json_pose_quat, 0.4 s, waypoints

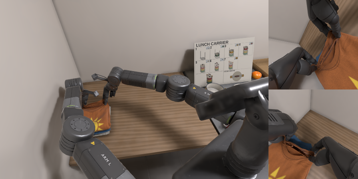R 672 86 78, -21 45 -87, 88 -29 -36, 2, tips 15 34 125, 24 50 125, 8 50 127, -10 43 56, -22 42 51. L 731 205 79, 2 35 -94, -75 63 21, 0, tips 14 -38 125, 24 -49 125, 4 -50 125, -10 -43 56, -22 -42 51. Base. Camera 50 262 764, 61 -38 -69, -56 -83 -4
{"right": {"position": [0.672, 0.086, 0.078], "rotation": [0.253, -0.803, -0.538, -0.039], "gripper": 0.002, "thumb": [0.015, 0.034, 0.125], "index": [0.024, 0.050, 0.125], "middle": [0.008, 0.050, 0.127], "ring": [-0.010, 0.043, 0.056], "little": [-0.022, 0.042, 0.051]}, "left": {"position": [0.731, 0.205, 0.079], "rotation": [0.082, -0.401, 0.899, 0.155], "gripper": 0.000, "thumb": [0.014, -0.038, 0.125], "index": [0.024, -0.049, 0.125], "middle": [0.004, -0.050, 0.125], "ring": [-0.010, -0.043, 0.056], "little": [-0.022, -0.042, 0.051]}, "base": [0.000, 0.000, 0.000]}

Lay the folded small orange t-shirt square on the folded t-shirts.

{"right": {"position": [0.667, 0.088, 0.083], "rotation": [0.250, -0.803, -0.540, -0.041], "gripper": 0.000, "thumb": [0.016, 0.047, 0.121], "index": [0.022, 0.044, 0.123], "middle": [0.006, 0.042, 0.122], "little": [-0.021, 0.041, 0.051]}, "left": {"position": [0.726, 0.207, 0.084], "rotation": [0.084, -0.401, 0.899, 0.154], "thumb": [0.017, -0.060, 0.116], "index": [0.021, -0.039, 0.121], "middle": [0.005, -0.041, 0.121], "ring": [-0.011, -0.043, 0.056], "little": [-0.021, -0.041, 0.051]}, "base": [-0.001, 0.000, 0.001]}
